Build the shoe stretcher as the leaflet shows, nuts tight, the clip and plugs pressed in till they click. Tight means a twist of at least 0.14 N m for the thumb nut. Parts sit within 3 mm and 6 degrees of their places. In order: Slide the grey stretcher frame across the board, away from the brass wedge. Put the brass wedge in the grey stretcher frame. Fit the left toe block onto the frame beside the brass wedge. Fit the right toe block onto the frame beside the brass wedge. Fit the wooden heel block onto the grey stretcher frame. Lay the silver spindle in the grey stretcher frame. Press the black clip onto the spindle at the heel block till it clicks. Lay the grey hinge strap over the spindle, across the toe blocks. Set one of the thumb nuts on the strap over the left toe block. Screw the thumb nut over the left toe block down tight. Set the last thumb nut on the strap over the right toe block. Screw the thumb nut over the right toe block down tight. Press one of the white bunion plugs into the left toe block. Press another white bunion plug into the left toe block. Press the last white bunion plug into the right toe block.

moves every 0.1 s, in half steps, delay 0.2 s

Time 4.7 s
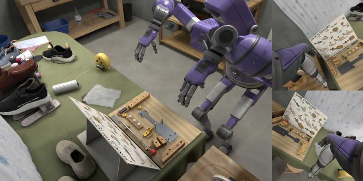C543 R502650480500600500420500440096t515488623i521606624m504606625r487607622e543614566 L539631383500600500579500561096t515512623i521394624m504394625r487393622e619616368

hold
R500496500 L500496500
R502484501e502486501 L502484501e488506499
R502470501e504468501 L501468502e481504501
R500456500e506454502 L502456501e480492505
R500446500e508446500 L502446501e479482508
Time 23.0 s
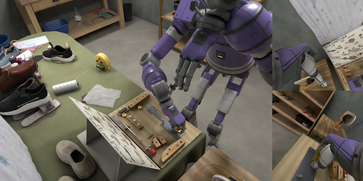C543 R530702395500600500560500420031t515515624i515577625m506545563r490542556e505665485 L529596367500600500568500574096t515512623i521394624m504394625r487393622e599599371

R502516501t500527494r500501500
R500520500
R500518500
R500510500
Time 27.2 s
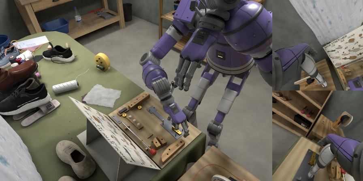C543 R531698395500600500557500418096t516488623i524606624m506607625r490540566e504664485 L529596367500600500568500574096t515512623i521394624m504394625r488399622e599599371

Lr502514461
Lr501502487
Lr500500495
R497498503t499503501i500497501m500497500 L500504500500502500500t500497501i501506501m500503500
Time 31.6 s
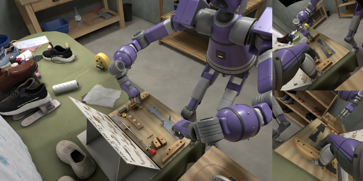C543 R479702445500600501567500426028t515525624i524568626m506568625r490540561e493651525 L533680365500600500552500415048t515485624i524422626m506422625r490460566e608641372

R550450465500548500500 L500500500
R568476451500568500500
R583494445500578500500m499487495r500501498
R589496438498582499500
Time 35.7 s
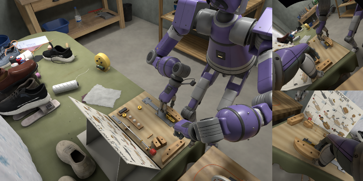C543 R523703432503600496420500440028t515525624i524568626m506568625r490543556e513676517 L533680365500600500552500415048t515485624i524422626m506422625r490460566e608641372

R497502512
hold
hold
L487524515
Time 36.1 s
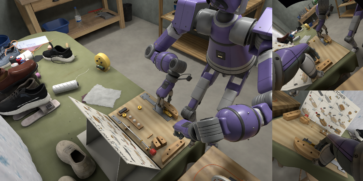C543 R522703437503600497420500440028t515525624i524568626m506568625r490543556e512674522 L533680365500600500552500415048t515485624i524422626m506422625r490460566e608641372

L475548530
L468566539e480524517
L472560533498500499500
L483542522
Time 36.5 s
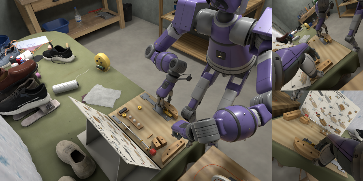C543 R522703437503600497420500440028t515525624i524568626m506568625r490543556e512674522 L531685368500600500552500415048t515485624i524422626m506422625r490460566e607644373

hold
hold
hold
R503500482
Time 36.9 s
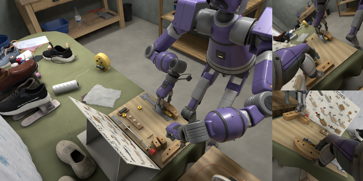C543 R522703437503600497420500440028t515525624i524568626m506568625r490543556e512674522 L527693372501600499552499415048t515485624i524422626m506422625r490460566e604646375

R509500461
R514500446500502500500
R517500440
R518500439500502500500e514514431
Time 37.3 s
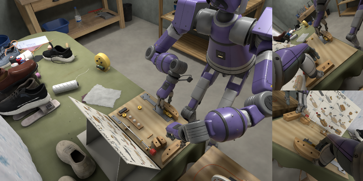C543 R522703434503600497420500440028t515525624i524568626m506568625r490543556e513676518 L527693372500600499552499415048t515485624i524422626m506422625r490460566e604646375

R516500438e511508434
R515500440498502499500
R515500440498502499500
R516500444
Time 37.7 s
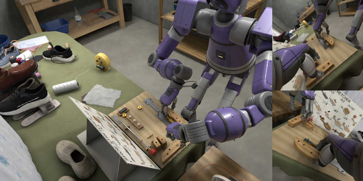C543 R525703422502600498419501442028t515525624i524568626m506568625r490543556e516679504 L527693372500600499552499415048t515485624i524422626m506422625r490460566e604646375

R515500450500502500500
R509500469
Rt502522493i499488496m500491497
Rt501508498i500496499m500497499
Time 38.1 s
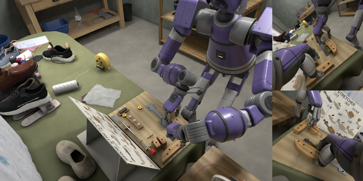C543 R528703411503600497418501443028t515525624i524568626m506568625r490543556e520680493 L527693372500600499552499415048t515485624i524422626m506422625r490460566e604646375

R498498499t500499500i500501500m500501500
Rt500499500m500501500
Rt500499500i500502500m500502500
Rt500499500i500503500m500502500
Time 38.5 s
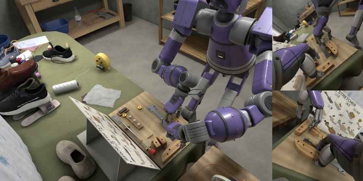C543 R529703410503600497418500443031t515523624i524569626m506569625r490543556e521680491 L527693372500600499552499415048t515485624i524422626m506422625r490460566e604646375

R500494500t500495500i500506500m500506500r500499502
R500470500m500505500r500499505
R497440503t500498500i500502500m500502500r500498506e486486477
R481422515500496500500t500495500i500505500m500505501r500498506e472478483
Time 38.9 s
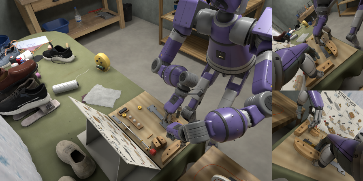C543 R528702410503600497418500443039t515519625i524574626m506573625r490542557e520680491 L527693372500600499552499415048t515485624i524422626m506422625r490460566e604646375

R458424529502492501500t500491500i500510500m500510501r500499505e459474505
R434446547502488501500t500490500i500510500m500510500e450474544
R418476559502486501500r500500502e446474578
R410492565503486503500e449472598
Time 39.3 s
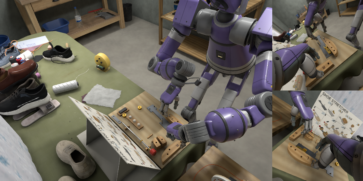C543 R523687414502600497420500440055t515512625i524582626m506581626r490540564e515676489 L527693372500600499552499415048t515485624i524422626m506422625r490460566e604646375

R408496567503486503500t500499500m500501500e455466606
R410496565501486502500e460458607
R410496565502486501500
R426494555502488501500
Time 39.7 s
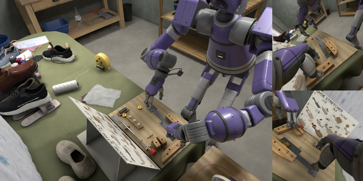C543 R504685427501600499426500432063t515507625i524586626m507585625r490540566e505670507 L527693372500600499552499415048t515485624i524422626m506422625r490460566e604646375

R440496541502490501500
R467498522
R487500509
hold
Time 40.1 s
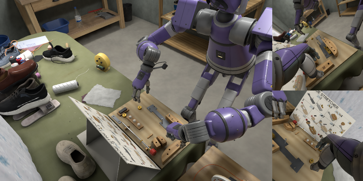C543 R490684438501600500433501426063t515507625i524586626m507586625r490540566e499660527 L527693372500600499552499415048t515485624i524422626m506422625r490460566e604647375

hold
L499520502t500499500i500501500
L499540502502502501500t500493499i500503499m500503499r500500499
L499552502t500498500i500501500m500502500r499500500
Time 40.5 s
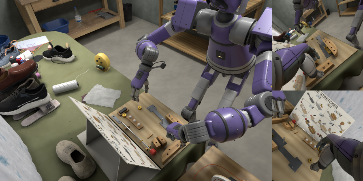C543 R490684438501600500432501426063t515507625i524586626m507586625r490540566e499660527 L527693372500600499552499415048t515485624i524422626m506422625r490460566e604647375

L498548501t500493500i500503500m500504500r500500499
L500532500t500500501m500501500r500500501
L500514500t500497500i500505500m500505500
L500504500t500496500i500505500
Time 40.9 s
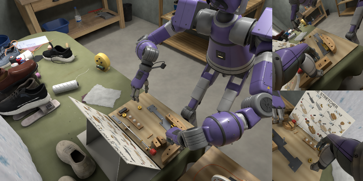C543 R490684438501600500432501426063t515507625i524586626m507586625r490540566e499660527 L527703373500600500551500414039t515479624i524425625m506425625r490460566e603650378

Li500505500m500504500
L500500500t500496500i500505500m500505500
Lt500502500i500501500
Lt500497500i500502500m500501500r500500499
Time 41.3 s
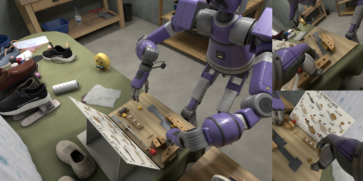C543 R490684438501600500432501426063t515507625i524586626m507586625r490540566e499660527 L527704373500600500551500414032t515477624i524430626m506429625r490460567e603650378

Lt501485496i499506498m500504498r500500498
Lt502474493i499511497m500509497r500500497
Lt503471490i498514496m500512495r500500497
L500498500t503473491r500500497
L500486500t503473491i498516496m499514495r500500497
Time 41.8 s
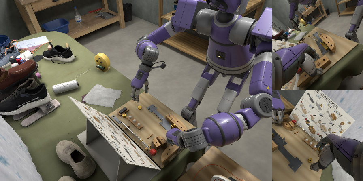C543 R490684438501600500432501426063t515507625i524586626m507586625r490540566e499660527 L527704373500600500551500414029t515475624i524431625m506431625r490460565e603650378

L500470500r500500497
L500456500r500500497
L499450502500496500500
L496452515500478500500r500499497
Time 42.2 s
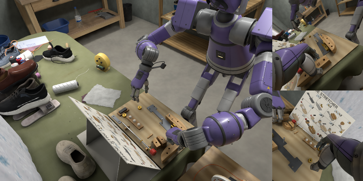C543 R490684438501600500432501426063t515507625i524586626m507586625r490540566e499660527 L527700373500600500551500414028t515475624i524432625m506431625r490460560e603649377

L491462531500456500500e546504486
L487476544500438500500
L485488552500426500500r500499499
L484496556502422501500
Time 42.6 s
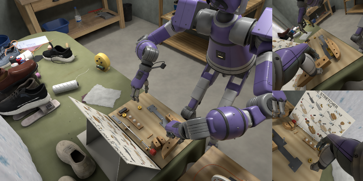C543 R490684438501600500432501426063t515507625i524586626m507586625r490540566e499660527 L526692376500600500564500423028t515475624i524432626m506431625r490459557e608649375

L483496560502420501500
L481496557502420501500r500499499
L481496557499420502500
L482496555499420502500
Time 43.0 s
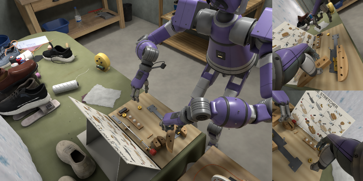C543 R490684438501600500432501426063t515507625i524586626m507586625r490540566e499660527 L522690386501600500594499466028t515475624i524432625m506431625r490458556e617653375

L482496553502424501500
L485502544502436501500
L490510528500456500500
L496510515498476499500
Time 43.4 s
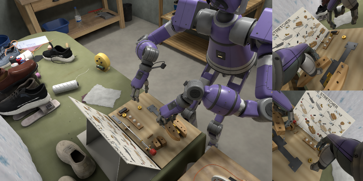C543 R490684438501600500432501426063t515507625i524586626m507586625r490540566e499660527 L519689398500600500598500522028t515475624i524432625m506431625r490457556e612660381

hold
hold
hold
hold
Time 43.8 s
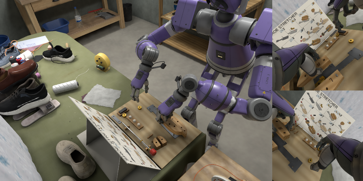C543 R490684438501600500432501426063t515507625i524586626m507586625r490540566e499660527 L517691402500600500591500541028t515475624i524432625m506431625r490457556e608664386

L501502498
L499508498500498500500
L500522500
L499534502
L500538500
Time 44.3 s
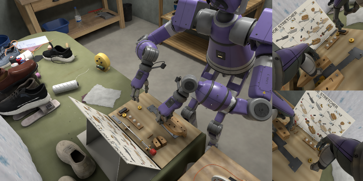C543 R490684438501600500432501426063t515507625i524586626m507586625r490540566e500660527 L517693402500600500591500542028t515475624i524432625m506431625r490457556e608664386

L501536498
L500524500
L500512500
L500506500
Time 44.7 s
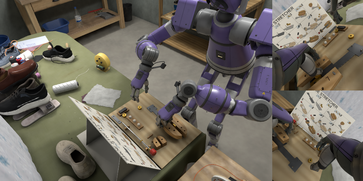C543 R490684438501600500432501426063t515507625i524586626m507586625r490540566e499660527 L517700402500600500591500542028t515475624i524432625m506431625r490457556e610666387

L500506500
L500512500
L500516500
L500514500
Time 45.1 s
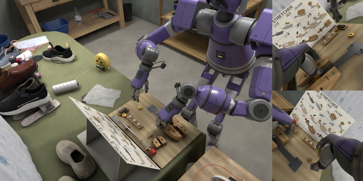C543 R490684438501600500432501426063t515507625i524586626m507586625r490540566e499660527 L517701402500600500591500542028t515475624i524432625m506431625r490457556e610667388

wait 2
L500500500t502485496i499508498m500507498
Lt500501500i500501500m500501500
Li500499500m500499500
Lt500501500i500498500m500498500
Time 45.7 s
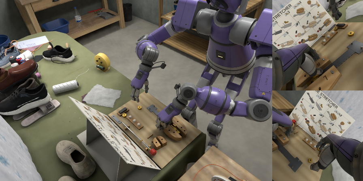C543 R490684438501600500432501426063t515507625i524586626m507586625r490540566e499660527 L517703402500600500591500542028t515475624i524432626m506431625r490457556e611668389

Lt500501500i500497500m500497500
L500498500t500502500i500497500m500497500
L500488500t500505500i500495500m500495500r500501504
L500476500t500504500m500497500r500503506
L500462500m500498500r500503507
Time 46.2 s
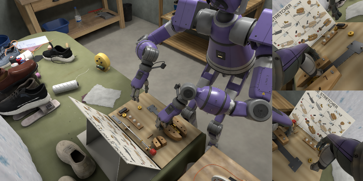C543 R490684438501600500432501426063t515507625i524586626m507586625r490540566e499660527 L517703402500600500591500542035t515478624i524429626m506428625r490457556e611668389

R501500496 L503450497r500501506
R506502479499504502500 L519434485501504498500r500500504
R514502458499508502500 L542428469501512498500e531462457
R523502430500510500500 L566444451500520500500r500500501e569460449
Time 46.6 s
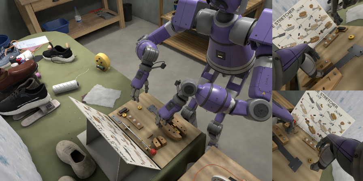C543 R490684438501600500432501426063t515507625i524586626m507586625r490540566e500660527 L518696402500600500591500542042t515482624i524425626m506425625r490460563e609666387

R528504410500514500500 L585472437502524501500r500500501
R531504401500516500500 L593486431502526501500
R533504401499516502500 L595488430500526500500
R530504403499516502500 L593488431500526500500
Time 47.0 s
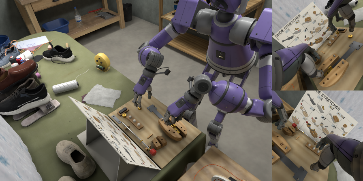C543 R493685425501600500427501431063t515507625i524586626m507586625r490540566e501666511 L530685393500600500595500531042t515482624i524425626m506425625r490460566e622659378

R530506403499516502500 L593490431501526498500
R531504401500516500500 L593488431501526498500
R534504399498516499500e535484400 L590488433501526498500
R532506403498516501500 L577490443502522501500
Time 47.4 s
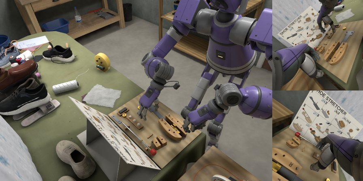C543 R501686402500600500419500442063t515507625i524586626m507586625r490540566e509668481 L552682377500600500599500510043t515482624i524425626m506425625r490460566e651646374

R529512406498516501500 L558494457502518501500
R520528431499512502500 L532498476
R512540460
R503532484 L502500501
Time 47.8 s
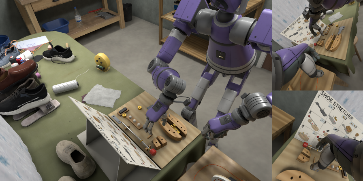C543 R506687384500600500413500450063t515507625i524586626m507586625r490540566e516665467 L565680367500600500600500497043t515482624i524425626m506425625r490460566e662639375

R501512496498500499500
hold
hold
R498522501
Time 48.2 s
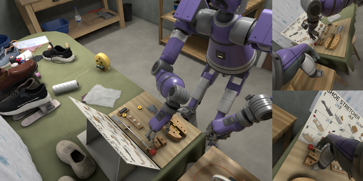C543 R508693379499600500412500452063t515507625i524586626m507586625r490540566e519665463 L567680366500600500600500495043t515482624i524425626m506425625r490460566e663638375

R497542503501502498500
R499550504
R500546500t500502500i500498500m500497500
R500530500t500504500i500496500m500495500
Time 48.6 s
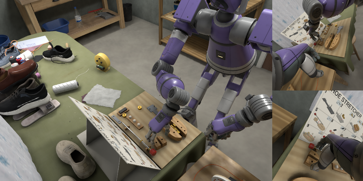C543 R508697379500600500412500453063t515507625i524586626m507586625r490540566e520666464 L567680366500600500600500495043t515482624i524425626m506425625r490460566e663638375

R500516500m500495500
Rt500504500i500496500m500495500
R500500500t500504500i500495500m500495500
Rt500504500i500495500m500495500
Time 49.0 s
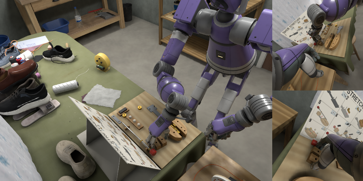C543 R508703379500600500412500453056t515510625i524582626m506581625r490540566e521668465 L567680366500600500600500495043t515482624i524425626m506425625r490460566e663638375

Rt500499500i500499500m500499500
Rt500511499i499496499m500496499r500501499
Rt501523496i499491498m500491497r500500497
Rt502531494i499486498m499487496
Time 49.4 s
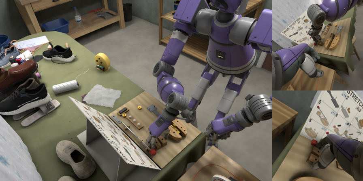C543 R508703379500600500412500453053t515510625i524579626m506578626r490540566e521668465 L567680366500600500600500495043t515482624i524425626m506425625r490460566e663638375

Rt502529494i499486498m499486496r500500497
R500496500t503530494i498484498m499484496r500500497
R500484500m500484496
R499466502r500501497e486490498
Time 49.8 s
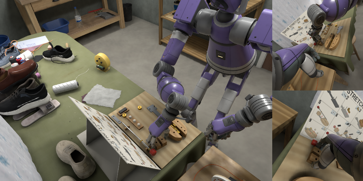C543 R508703379500600500412500453050t515514624i524579625m506578625r490540562e521668465 L567680366500600500600500495043t515482624i524425626m506425625r490460566e663638375

R499440518500498500500e476488505
R496426541500498500500t502531493r500501497e469492520
R493442573500496500500
R492474600
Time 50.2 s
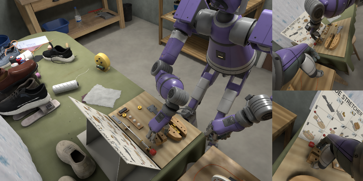C543 R507692383500600499412500453049t515513625i523578626m506577625r490541558e517666467 L567680366500600500600500495043t515482624i524425626m506425625r490460566e663638375

R490496614502496501500r500501499
R489500616500494500500
R489502618502494499500e470516610
R489502616502494499500e474506611
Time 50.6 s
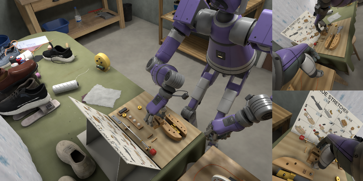C543 R506689401500600499413499450049t515513624i523578626m506577625r490542557e513670479 L567680366500600501600500495043t515482624i524425626m506425625r490460566e663638375

R489502616e479500615
R492506612502496499500e484494618
R495516590502496499500
R496528565502496501500
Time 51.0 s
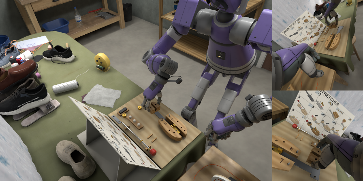C543 R504689425500600499415500447049t515513624i523578626m506577625r490542556e507672502 L567680366500600501600500495043t515482624i524425626m506425625r490460566e663638375

R497540532
R498544514
R499530504
hold
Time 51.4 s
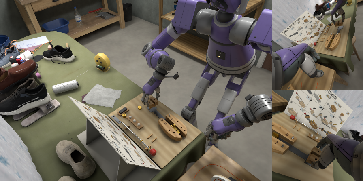C543 R503695436500600500416500445049t515513624i523578626m506577625r490542556e507671520 L567680366500600500600500495043t515482624i524425626m506425625r490460566e663638375

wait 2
R501502498
R501506496
R501512496
R501518498
